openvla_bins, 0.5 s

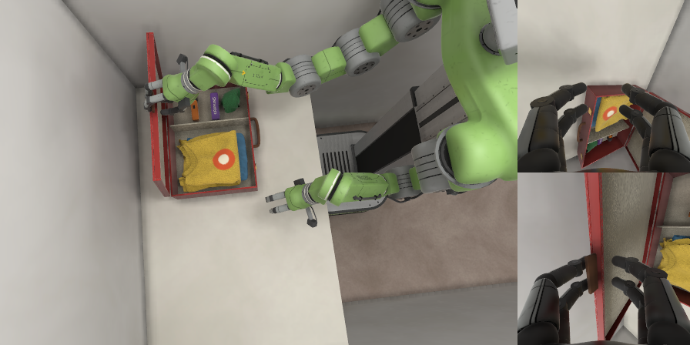R -281 -190 921, -74 21 64, 66 7 75, 29, tips 19 -25 146, 18 20 146, -18 20 146, -18 -23 146. L 67 93 1037, -49 22 84, -83 17 -53, 50, tips 19 33 147, 18 -33 147, -18 -33 146, -18 33 147. Base. Camera 1257, -1 -19 -98

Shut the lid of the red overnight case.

150 127 135 128 128 128 64 128 127 129 128 130 129 128 129 128 128 127 128 128 128 128 128 128 128 103 128 128 128 128 128 128 128 128 128 128 128 128 128 128 128
